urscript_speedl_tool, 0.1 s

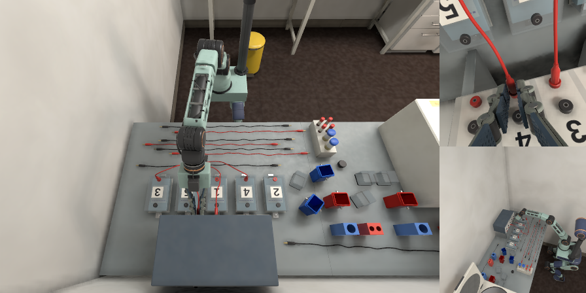R -80 718 103, 0 82 -57, 100 1 0, 14. Base. Camera 889, 0 90 44, 100 0 0

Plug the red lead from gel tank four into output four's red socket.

speedl(in_tool([0.000, 0.000, 0.000, 0.00, 0.00, 0.00]), a=5)
rq_move(209)
set_base([0.000, 0.000, 0.00])
